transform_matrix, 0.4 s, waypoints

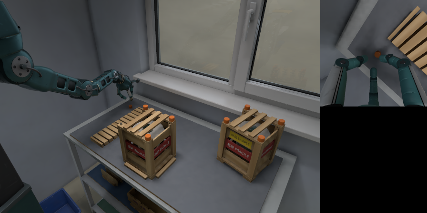R 735 39 98, 27 -2 -96, -96 10 -27, 33, tips 0 -24 152, 21 12 153, -22 12 153. Base. Camera -281 -651 775, 77 36 -53, 40 -92 -4
matrix: -0.101 -0.957 0.273 0.735 -0.995 0.098 -0.023 0.039 -0.005 -0.273 -0.962 0.098; gripper: 0.033; thumb: 0.000 -0.024 0.152; index: 0.021 0.012 0.153; middle: -0.022 0.012 0.153
base: 0.000 0.000 0.000

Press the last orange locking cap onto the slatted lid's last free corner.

matrix: -0.101 -0.957 0.273 0.736 -0.995 0.098 -0.023 0.039 -0.005 -0.273 -0.962 0.070; gripper: 0.032; middle: -0.021 0.012 0.153
